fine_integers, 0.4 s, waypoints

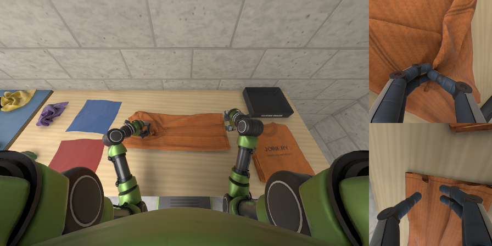R 494 -254 97, 34 0 -94, -92 -21 -33, 35, tips 0 -27 146, 12 26 147, -12 26 147. L 467 228 46, 36 -23 -90, 72 -55 42, 0, tips 0 3 140, 12 -6 144, -12 -7 144. Base. Head 0 58. Camera 101 0 721, 53 0 -85, 0 -100 0
49441,-25351,9683,-22522,18222,-3991,3540,0,-2676,14565,1152,2571,14680,-1151,2578,14661,46720,22841,4578,24575,12263,3124,0,0,295,14012,1152,-648,14370,-1152,-730,14382,0,0,0,1,10114

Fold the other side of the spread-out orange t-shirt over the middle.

49456,-25349,9675,-22523,18224,-3992,3526,0,-2686,14563,1151,2580,14675,-1151,2587,14655,45904,23774,4707,24928,11612,3028,0,0,-994,13306,1151,615,13763,-1151,538,13779,-5,2,0,4,10116
